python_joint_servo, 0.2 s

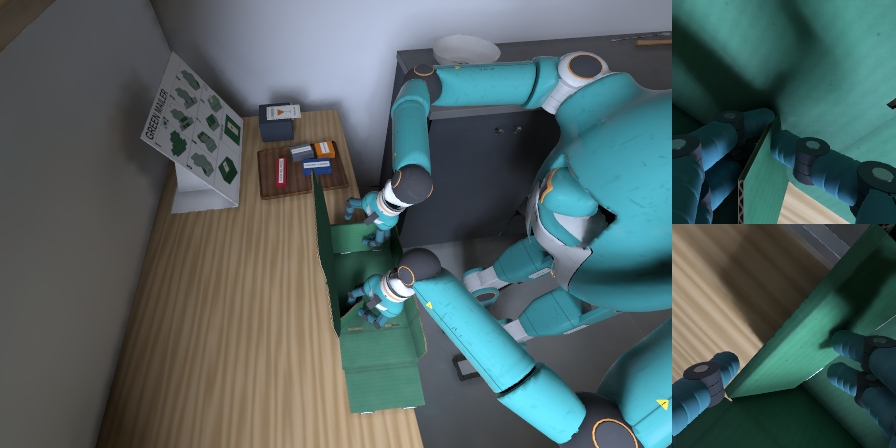R joints 100 40 -75 95 64 -99 -55, 553 -100 882, 31 -30 -90, -57 70 -43, 58, tips 0 -38 145, 12 38 146, -12 36 147. L joints 80 44 -58 95 55 -80 5, 581 91 819, 35 -9 -93, -46 85 -26, 0, tips 0 -1 138, 12 -13 146, -12 -11 147. Torso joints 429. Base. Camera 671 352 1508, -8 -60 -80, -99 14 0
right.servo_j([1.747, 0.693, -1.309, 1.650, 1.116, -1.733, -0.959])
right.gripper.move(0.058)
right.move_thumb(0.000, -0.038, 0.145)
right.move_index(0.012, 0.038, 0.146)
right.move_middle(-0.012, 0.036, 0.147)
left.servo_j([1.392, 0.772, -1.016, 1.665, 0.966, -1.390, 0.095])
left.gripper.move(0.000)
left.move_thumb(0.000, -0.001, 0.138)
left.move_index(0.012, -0.013, 0.146)
left.move_middle(-0.012, -0.011, 0.147)
torso.move(0.429)
base.move(0.000, 0.000, 0.000)

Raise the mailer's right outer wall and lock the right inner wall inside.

right.servo_j([1.719, 0.646, -1.291, 1.534, 1.134, -1.778, -0.807])
right.gripper.move(0.054)
right.move_thumb(0.000, -0.035, 0.145)
right.move_index(0.012, 0.035, 0.147)
right.move_middle(-0.012, 0.033, 0.147)
left.servo_j([1.381, 0.751, -1.042, 1.624, 0.963, -1.384, 0.080])
left.move_thumb(0.000, -0.008, 0.135)
left.move_index(0.012, 0.006, 0.139)
left.move_middle(-0.012, 0.007, 0.138)
torso.move(0.428)
